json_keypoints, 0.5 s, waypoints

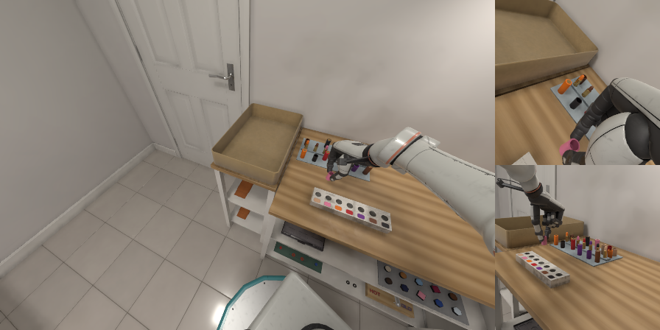R 515 278 100, 2 2 -100, 70 71 3, 5, tips 21 48 176, 22 85 178, 10 64 89, -14 60 80, -31 59 73. Base. Camera -5 213 611, 46 47 -75, 72 -70 0
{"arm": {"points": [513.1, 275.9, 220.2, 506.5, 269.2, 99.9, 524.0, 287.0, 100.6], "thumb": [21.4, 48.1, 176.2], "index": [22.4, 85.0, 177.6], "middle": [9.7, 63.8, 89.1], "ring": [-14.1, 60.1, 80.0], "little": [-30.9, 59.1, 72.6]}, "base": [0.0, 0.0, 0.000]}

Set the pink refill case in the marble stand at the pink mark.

{"arm": {"points": [458.5, 234.3, 204.0, 452.1, 227.9, 84.0, 466.4, 241.8, 84.1], "thumb": [22.3, 60.6, 172.4], "index": [24.0, 73.8, 174.1], "middle": [9.6, 63.8, 88.9], "ring": [-14.7, 59.8, 80.4], "little": [-30.3, 58.7, 73.0]}, "base": [0.0, -0.1, 0.000]}
